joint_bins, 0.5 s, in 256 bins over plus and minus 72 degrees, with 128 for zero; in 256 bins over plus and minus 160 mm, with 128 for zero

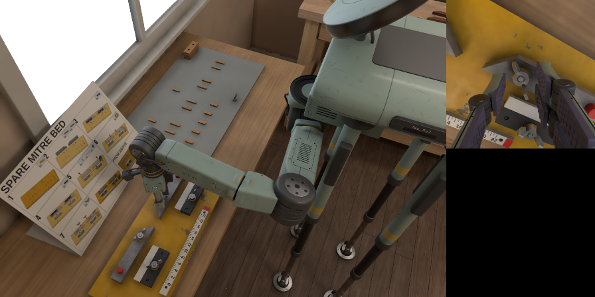R joints -103 102 81 103 77 96 -30, 539 377 77, 0 0 -100, 47 -88 0, 32. Torso joints 597. Base. Camera 160 802 1007, 24 -57 -79, -92 -40 1

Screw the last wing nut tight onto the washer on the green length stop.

132 132 116 145 118 133 130 69 127 128 128 128
